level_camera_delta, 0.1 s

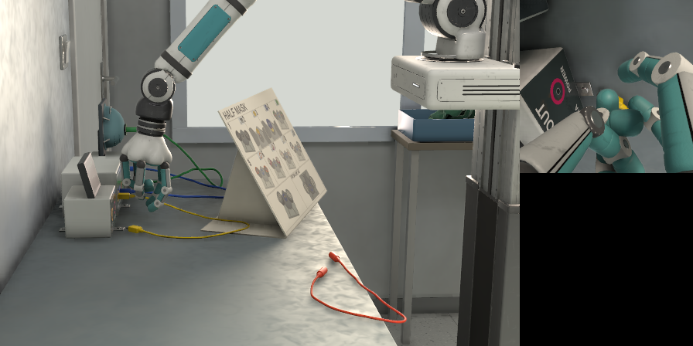R -254 461 1761, -17 98 -4, 52 5 -85, 32, tips 0 32 91, 29 -10 146, 18 24 146, 7 -8 129, 18 4 106. Base. Camera 515, 0 22 98, 100 -1 0

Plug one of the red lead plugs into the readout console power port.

R506497497500500500504t500496509i500500500m500500500r504493491l503503490 B500500500
